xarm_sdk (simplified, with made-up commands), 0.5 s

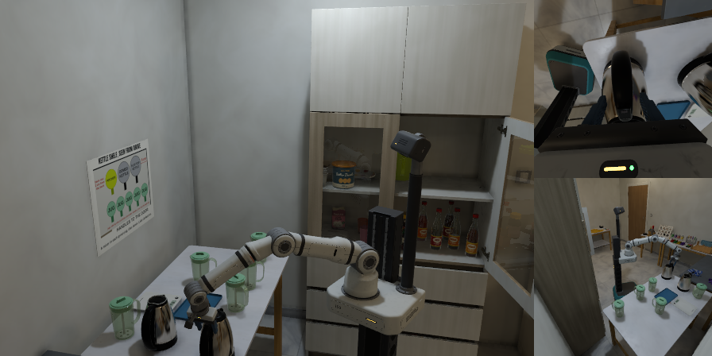R 616 -375 196, -35 -14 -93, 38 -93 0, 59. Base. Camera 1633 817 1255, -73 -63 -27, -65 76 -1
arm.set_servo_cartesian([616.2, -375.4, 195.8, 180.0, 22.2, 22.1])
arm.set_gripper_position(460)
base.move(0.0, 0.0, 0.0)

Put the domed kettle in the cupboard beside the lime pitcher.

arm.set_servo_cartesian([602.2, -381.6, 156.7, 180.0, 22.3, 22.1])
base.move(0.2, 0.0, 0.0)
